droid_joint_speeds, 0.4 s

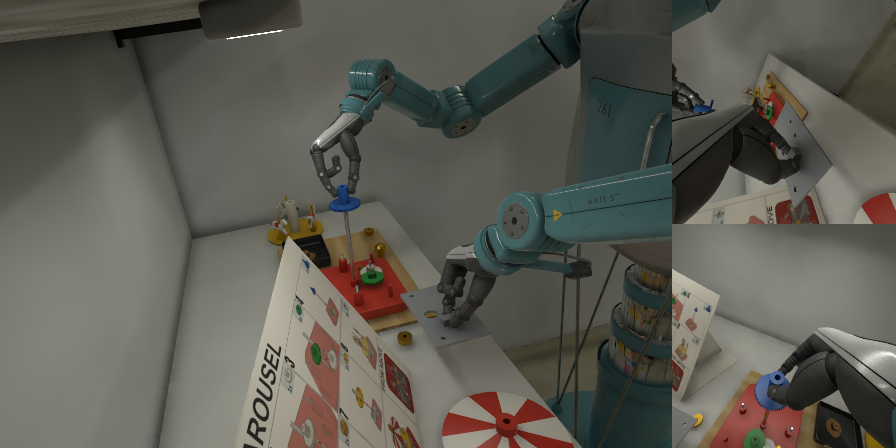R joints 55 22 -35 92 48 -75 42, 584 -78 1039, -6 47 -88, 99 12 0, 7, tips 16 31 124, 16 61 125, 7 45 64. L joints 93 50 -119 114 55 -23 -6, 457 143 902, 37 5 -93, -12 99 0, 3, tips 16 -34 124, 16 -59 125, 6 -45 62. Torso joints 346. Base. Camera 624 678 1338, -3 -90 -44, -99 9 -13

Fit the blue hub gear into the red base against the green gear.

[-0.05, 0.01, -0.01, 0.00, -0.01, 0.04, -0.02, 1.00, 0.000, 0.000, 0.000, 0.000, 0.000, 0.000, 0.000, 0.000, 0.000, 0.00, 0.00, 0.00, 0.00, 0.00, 0.00, 0.00, 1.00, 0.000, 0.000, 0.000, 0.000, 0.000, 0.000, 0.000, 0.000, 0.000, 0.000, 0.000, 0.000, 0.000]
